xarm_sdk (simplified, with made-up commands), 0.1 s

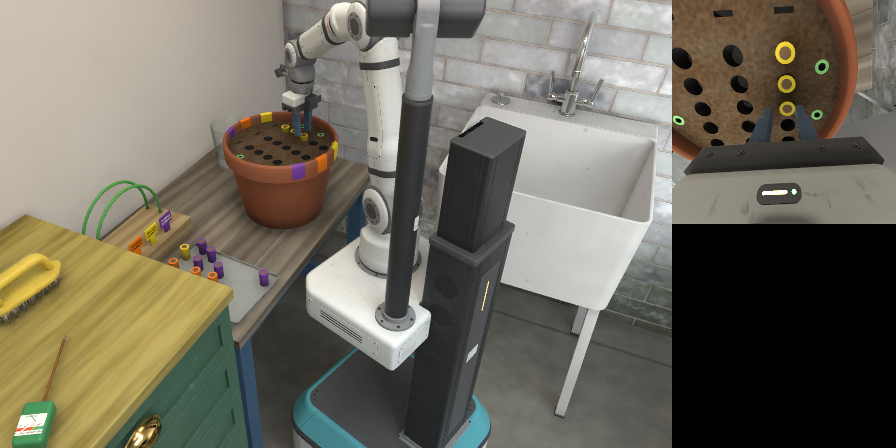R 480 -132 246, 1 0 -100, 4 -100 0, 32. Base. Camera -576 920 1046, 52 -60 -61, -75 -67 1
arm.set_servo_cartesian([480.4, -131.6, 245.8, 179.9, -0.6, 2.0])
arm.set_gripper_position(247)
base.move(0.0, 0.0, 0.0)

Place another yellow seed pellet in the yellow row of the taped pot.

arm.set_servo_cartesian([475.6, -95.2, 269.6, 179.9, -0.6, 2.1])
